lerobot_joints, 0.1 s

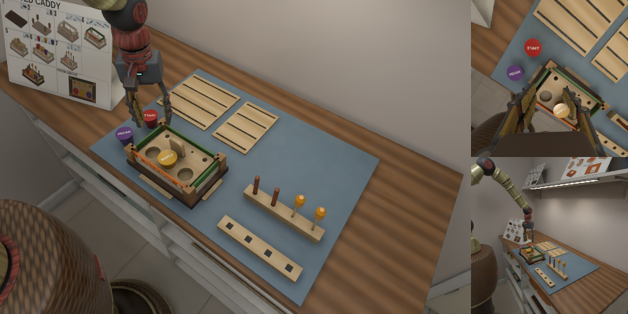R joints -30 4 36 101 0 39 -33, 452 246 153, 0 -1 -100, 90 -44 0, 59. Torso joints 312. Base. Camera 358 -326 695, 32 52 -79, 87 -49 3
{"j1.pos": -30.3, "j2.pos": 4.2, "j3.pos": 36.3, "j4.pos": 100.7, "j5.pos": -0.3, "j6.pos": 38.8, "j7.pos": -33.2, "grip.pos": 45, "t1.pos": 311.7, "forward.pos": 0.0, "left.pos": 0.0, "turn_left.pos": 0.0}

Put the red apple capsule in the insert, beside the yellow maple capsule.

{"j1.pos": -33.1, "j2.pos": 6.6, "j3.pos": 35.6, "j4.pos": 97.9, "j5.pos": 0.3, "j6.pos": 39.8, "j7.pos": -45.4, "grip.pos": 47, "t1.pos": 311.7, "forward.pos": 0.2, "left.pos": 0.0, "turn_left.pos": 0.0}
